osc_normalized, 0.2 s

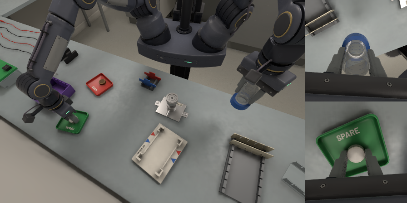R 608 -362 21, 0 0 -100, -27 -96 0, 32. L 447 257 186, 0 0 -100, -66 -75 0, 40. Base. Camera 771 76 579, -50 -19 -85, -28 96 -6

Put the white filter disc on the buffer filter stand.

[0.005, 0.000, 0.130, 0.000, 0.000, 0.000, 0.52, 0.000, 0.000, 0.000, 0.000, 0.000, 0.000, 0.38, 0.000, 0.000, 0.000]
